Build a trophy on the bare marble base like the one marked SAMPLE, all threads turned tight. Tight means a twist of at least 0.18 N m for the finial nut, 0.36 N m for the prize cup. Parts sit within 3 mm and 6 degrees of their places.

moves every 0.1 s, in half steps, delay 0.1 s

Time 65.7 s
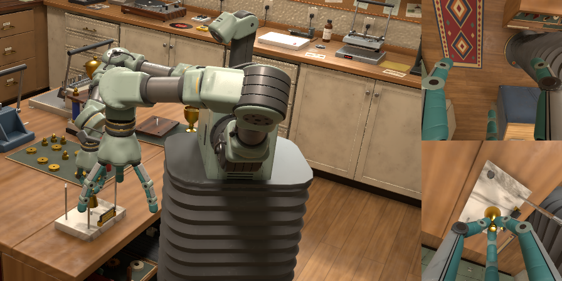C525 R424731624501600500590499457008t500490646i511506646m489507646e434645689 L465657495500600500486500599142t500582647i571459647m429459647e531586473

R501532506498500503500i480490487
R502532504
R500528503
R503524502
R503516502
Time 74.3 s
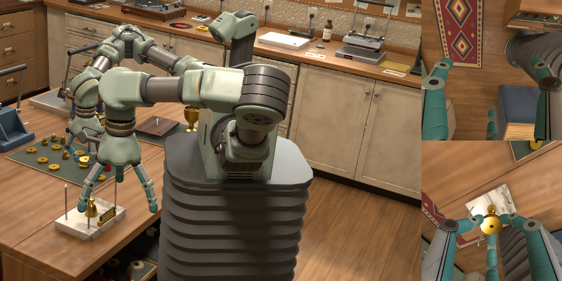C525 R419707629499600501599501512032t500476646i521512645m479512646e438627693 L465657495500600500486500599142t500582647i571459647m429459647e531586473

R544512375498496499500
R533516401
R522514437
hold
hold
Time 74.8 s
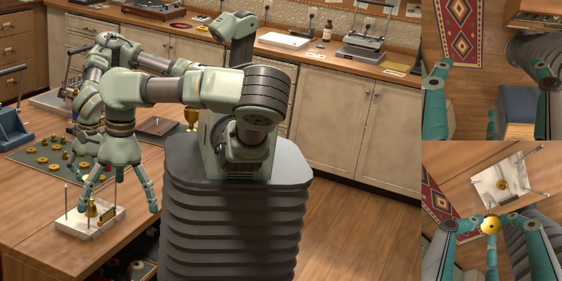C525 R426710605500600501599500515032t500476646i521512645m479512646e429629672 L465657495500600500486500599142t500582647i571459647m429459647e531586473

hold
hold
hold
hold
hold
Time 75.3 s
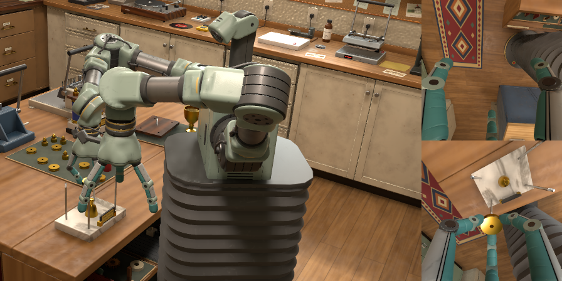C525 R427710604500600500599500515032t500476646i521512645m479512646e429630671 L465657495500600500487500599142t500582647i571459647m429459647e531586473

R502498504
hold
hold
R501512506
R501526506
R499536504i482492492
